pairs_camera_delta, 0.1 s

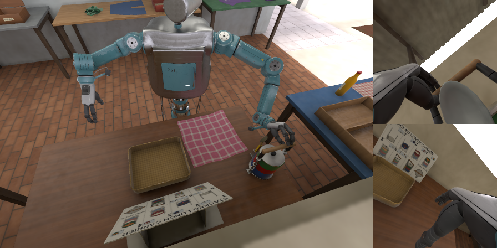R -420 -59 790, -2 62 78, 2 78 -62, 96, tips 15 -12 123, 21 106 124, 4 106 125. L 453 89 749, 21 86 -46, -8 48 87, 15, tips 16 -31 124, 21 -60 126, 5 -61 124. Base. Camera 1664, 1 -62 -79

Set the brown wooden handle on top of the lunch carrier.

R: position x=+0 y=+0 z=+0 thumb thumb_x=+0 thumb_y=+0 thumb_z=+0 | L: position x=+0 y=+2 z=+3 rotation rx=+0.0 ry=-0.1 rz=+0.0 grip=-15 thumb thumb_x=+2 thumb_y=-12 thumb_z=-3 index index_x=-1 index_y=+9 index_z=-3 middle middle_x=+0 middle_y=+4 middle_z=-2 | base forward=+0 left=+0 turn_left=+0.0
